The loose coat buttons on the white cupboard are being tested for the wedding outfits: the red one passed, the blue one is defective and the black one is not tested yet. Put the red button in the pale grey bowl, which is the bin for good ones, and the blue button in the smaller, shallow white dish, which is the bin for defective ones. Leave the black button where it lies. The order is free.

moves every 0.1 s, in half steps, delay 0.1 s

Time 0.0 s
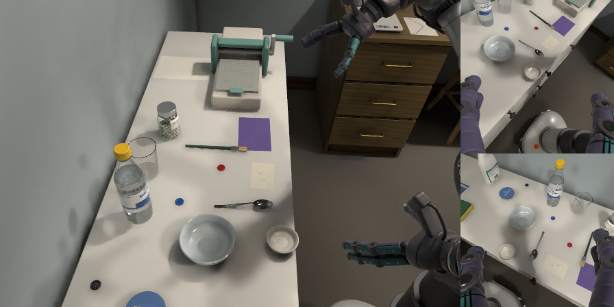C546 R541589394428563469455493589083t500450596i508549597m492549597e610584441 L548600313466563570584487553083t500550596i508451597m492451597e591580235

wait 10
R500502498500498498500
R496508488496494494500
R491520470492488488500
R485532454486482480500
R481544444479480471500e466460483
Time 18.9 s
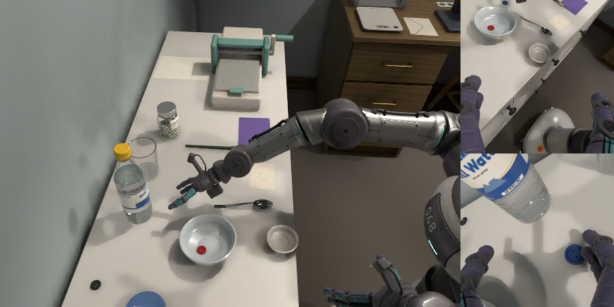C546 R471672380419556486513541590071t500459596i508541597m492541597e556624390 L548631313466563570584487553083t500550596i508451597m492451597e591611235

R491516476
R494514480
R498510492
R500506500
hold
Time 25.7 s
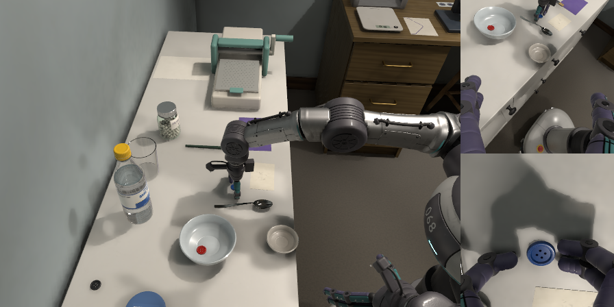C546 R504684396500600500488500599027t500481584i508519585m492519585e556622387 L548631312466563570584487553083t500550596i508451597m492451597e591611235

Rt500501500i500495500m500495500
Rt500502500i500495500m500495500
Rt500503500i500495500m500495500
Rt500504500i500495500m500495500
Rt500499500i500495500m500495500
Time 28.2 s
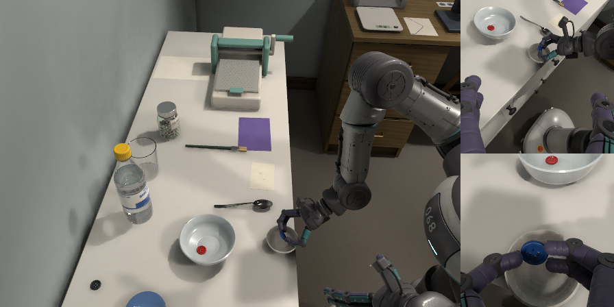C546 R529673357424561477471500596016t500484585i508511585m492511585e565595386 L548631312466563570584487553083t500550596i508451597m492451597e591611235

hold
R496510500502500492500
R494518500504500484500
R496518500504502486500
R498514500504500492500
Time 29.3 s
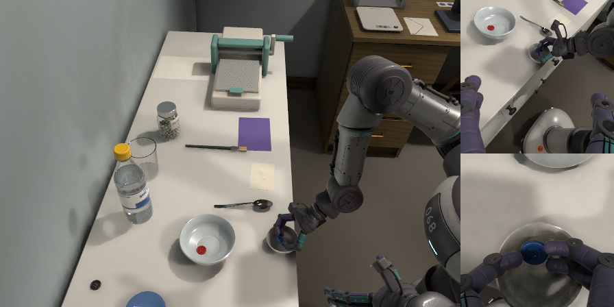C546 R528677357430568480472500596016t500484585i508511585m492511585e564596384 L548631312466563570584487553083t500550596i508451597m492451597e591611235

R502500500t500499500i500501500m500500499
Rm500501500
R500498500t500498500
R500494500t500498500i500505500m500504500
R500492500t500495500i500508500m500507500
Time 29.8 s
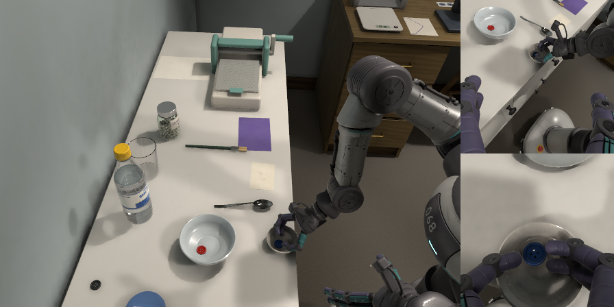C546 R528677357430568479472500596017t500483585i508511585m492511585e564596384 L548631312466563570584487553083t500550596i508451597m492451597e591611235

R502486500500500502500t500493500i500510500m500510500
R504476500498500506500t500491500i500511499m500512500
R506456502498500508500t500490501i500511501m500512501
R508438502498500506500
R504432500498502506500t500496500i500505501
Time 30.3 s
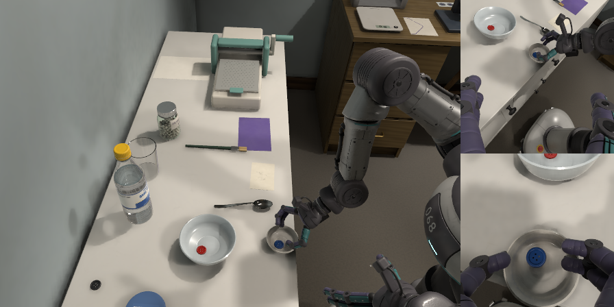C546 R528671357427565479472500596040t500473585i508524585m492524585e568591385 L548631312466563570584487553083t500550596i508451597m492451597e591611235

R498434500498502508500i500502500
R494450498498500508500
R494468498498500506500t500501499
R496484500
hold
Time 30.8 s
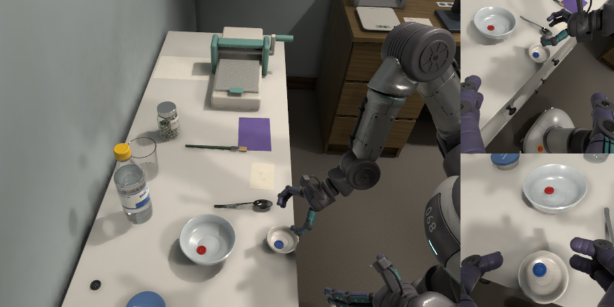C546 R528656357423560478473500596048t500469585i508529586m492529586e577581386 L548631312466563570584487553083t500550596i508451597m492451597e591611235

hold
hold
hold
hold
hold
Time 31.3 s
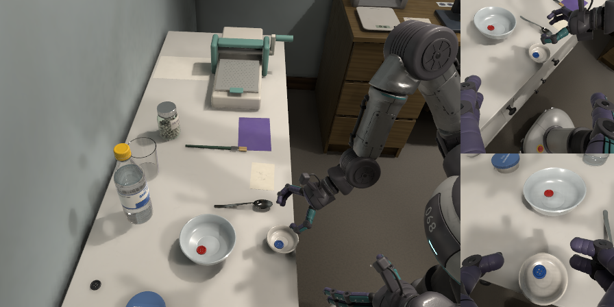C546 R528656357423560478473500596048t500470584i508529586m492529586e577581387 L548631312466563570584487553083t500550596i508451597m492451597e591611235

hold
hold
hold
hold
hold
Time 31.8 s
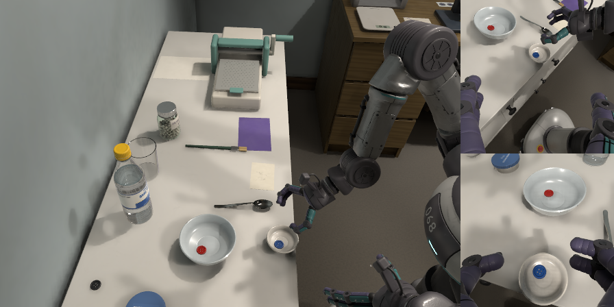C546 R528656357423560478473500596048t500470584i508529586m492529586e577581387 L548631312466563570584487553083t500550596i508451597m492451597e591611235

done
